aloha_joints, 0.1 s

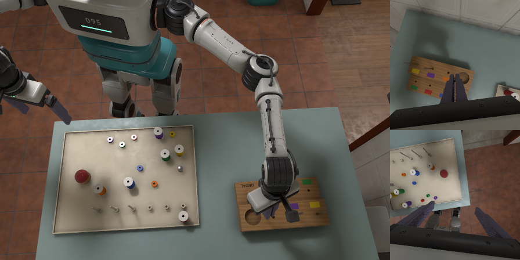R joints 110 22 -84 91 -71 103 -108, 435 -68 243, 0 0 -100, 0 -100 0, 128. L joints 90 65 -76 54 74 -89 -151, 533 635 136, 19 17 -97, 66 -75 0, 5. Torso joints 391. Base. Camera 691 455 1030, -37 -10 -92, -25 97 0
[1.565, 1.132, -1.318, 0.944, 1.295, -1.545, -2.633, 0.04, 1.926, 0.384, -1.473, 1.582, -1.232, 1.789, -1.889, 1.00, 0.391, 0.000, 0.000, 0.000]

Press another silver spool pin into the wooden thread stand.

[1.558, 1.115, -1.310, 0.826, 1.282, -1.510, -2.723, 0.00, 1.927, 0.384, -1.473, 1.581, -1.231, 1.790, -1.889, 1.00, 0.391, 0.000, 0.000, 0.000]
